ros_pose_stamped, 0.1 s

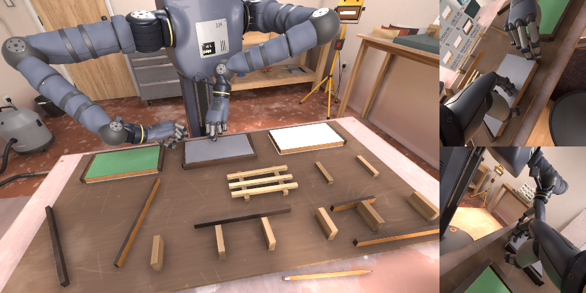R 250 -241 45, -4 46 -89, -7 89 46, 31, tips 15 24 124, 24 69 125, 6 70 126, -10 40 66, -21 39 59. L 287 -102 49, -9 10 -99, -64 76 13, 30, tips 15 -24 124, 23 -69 125, 6 -69 125, -10 -40 66, -21 -39 60. Base. Camera 850 -361 482, -70 34 -63, 48 88 -6
right_pose: {position: {x: 0.2504, y: -0.2410, z: 0.0448}, orientation: {x: 0.038, y: -0.971, z: -0.235, w: 0.010}}
right_gripper: {position: 0.0307}
right_thumb: {thumb_x: 0.0146, thumb_y: 0.0241, thumb_z: 0.1240}
right_index: {index_x: 0.0239, index_y: 0.0694, index_z: 0.1252}
right_middle: {middle_x: 0.0062, middle_y: 0.0702, middle_z: 0.1255}
right_ring: {ring_x: -0.0097, ring_y: 0.0404, ring_z: 0.0658}
right_little: {little_x: -0.0209, little_y: 0.0393, little_z: 0.0592}
left_pose: {position: {x: 0.2872, y: -0.1020, z: 0.0489}, orientation: {x: 0.341, y: -0.938, z: -0.064, w: 0.023}}
left_gripper: {position: 0.0303}
left_thumb: {thumb_x: 0.0146, thumb_y: -0.0238, thumb_z: 0.1243}
left_index: {index_x: 0.0233, index_y: -0.0689, index_z: 0.1252}
left_middle: {middle_x: 0.0060, middle_y: -0.0694, middle_z: 0.1254}
left_ring: {ring_x: -0.0099, ring_y: -0.0401, ring_z: 0.0661}
left_little: {little_x: -0.0213, little_y: -0.0392, little_z: 0.0595}
base: {forward: 0.0000, left: 0.0000, turn_left: 0.000}

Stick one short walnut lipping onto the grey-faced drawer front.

right_pose: {position: {x: 0.2795, y: -0.2413, z: 0.0431}, orientation: {x: 0.012, y: -0.968, z: -0.251, w: 0.004}}
right_gripper: {position: 0.0310}
right_thumb: {thumb_x: 0.0147, thumb_y: 0.0240, thumb_z: 0.1240}
right_middle: {middle_x: 0.0062, middle_y: 0.0704, middle_z: 0.1254}
right_ring: {ring_x: -0.0099, ring_y: 0.0406, ring_z: 0.0655}
right_little: {little_x: -0.0206, little_y: 0.0394, little_z: 0.0594}
left_pose: {position: {x: 0.2872, y: -0.1017, z: 0.0472}, orientation: {x: 0.341, y: -0.938, z: -0.066, w: 0.024}}
left_gripper: {position: 0.0311}
left_thumb: {thumb_x: 0.0150, thumb_y: -0.0238, thumb_z: 0.1249}
left_index: {index_x: 0.0244, index_y: -0.0702, index_z: 0.1253}
left_middle: {middle_x: 0.0060, middle_y: -0.0696, middle_z: 0.1255}
left_little: {little_x: -0.0210, little_y: -0.0393, little_z: 0.0596}
